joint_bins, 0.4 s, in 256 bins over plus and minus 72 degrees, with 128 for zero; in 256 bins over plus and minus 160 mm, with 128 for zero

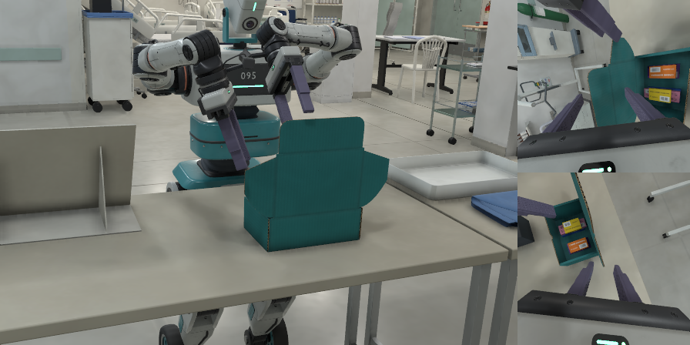R joints 107 21 -98 34 -63 90 -48, 659 -204 231, 14 33 -93, 89 -46 -3, 48. L joints 115 -1 -94 69 -107 80 -18, 633 -57 305, 71 0 -71, -71 0 -71, 100. Torso joints 297. Base. Camera 1892 -666 607, -89 36 -29, 37 93 3

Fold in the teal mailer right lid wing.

122 134 127 147 125 113 135 16 125 128 126 127 126 126 130 199 128 128 128 128
